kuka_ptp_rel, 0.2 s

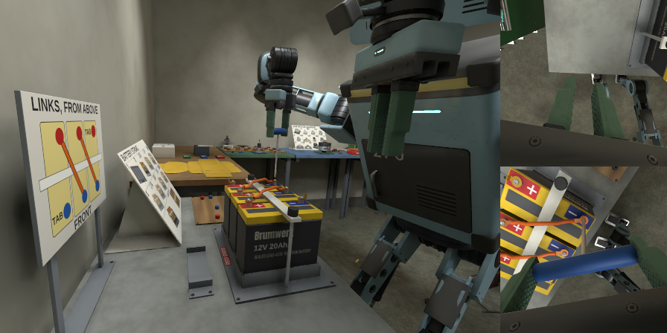R joints 144 60 -92 131 114 -97 128, 356 -245 323, 0 0 -100, -83 -56 0, 99. L joints 136 40 -89 105 107 -99 47, 471 176 333, -1 0 -100, -34 -94 1, 20. Torso joints 395. Base. Camera 751 364 352, -44 -88 -19, -90 44 5

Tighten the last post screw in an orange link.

R: PTP_REL {A1 -1.70, A2 -0.13, A3 2.07, A4 -0.19, A5 -0.33, A6 -0.94, A7 -20.97}
R: GRIP(89.1)
L: PTP_REL {A1 0.12, A2 0.00, A3 0.06, A4 -0.03, A5 0.07, A6 -0.08, A7 0.00}
